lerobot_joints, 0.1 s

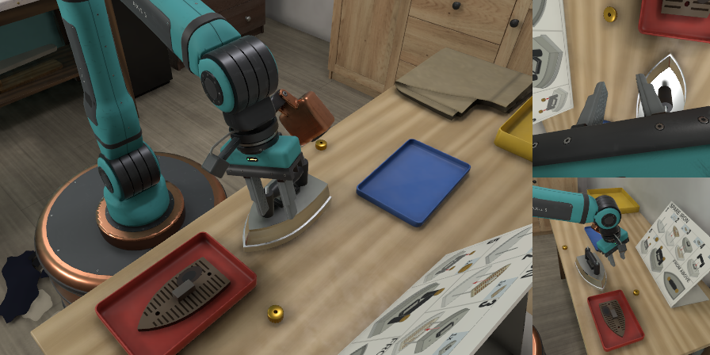R joints 4 -5 107 4 62 -115, 660 -33 148, 28 4 -96, -91 -32 -28, 41. Camera 1005 -390 668, -53 51 -68, 70 71 -1
{"j1.pos": 4.5, "j2.pos": -5.2, "j3.pos": 107.4, "j4.pos": 4.0, "j5.pos": 61.8, "j6.pos": -114.9, "grip.pos": 37}

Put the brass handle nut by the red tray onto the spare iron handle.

{"j1.pos": 7.5, "j2.pos": 2.5, "j3.pos": 102.2, "j4.pos": 2.1, "j5.pos": 67.5, "j6.pos": -123.4, "grip.pos": 37}
